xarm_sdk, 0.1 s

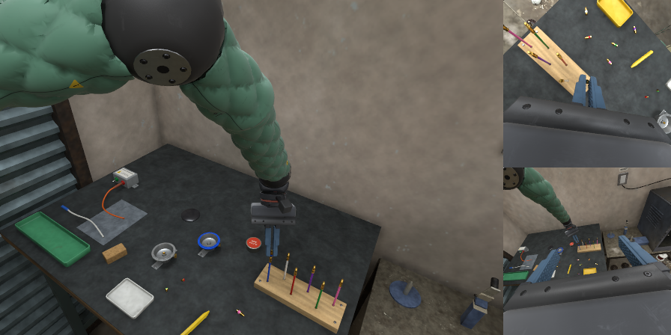R 635 -121 560, 53 78 -34, 84 -55 5, 110. L 788 343 144, -3 -50 -87, -100 9 -1, 7. Camera 648 -154 727, 12 83 -54, 99 -11 6
right.set_servo_cartesian([635.3, -121.2, 560.5, 172.1, -69.9, 64.1])
right.set_gripper_position(850)
left.set_servo_cartesian([787.8, 342.8, 144.0, -179.0, -29.9, -95.7])
left.set_gripper_position(52)

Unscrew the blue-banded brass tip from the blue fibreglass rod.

right.set_servo_cartesian([635.6, -121.2, 560.4, 172.3, -69.9, 64.0])
left.set_servo_cartesian([786.8, 341.7, 143.2, -179.8, -30.0, -64.3])
left.set_gripper_position(0)
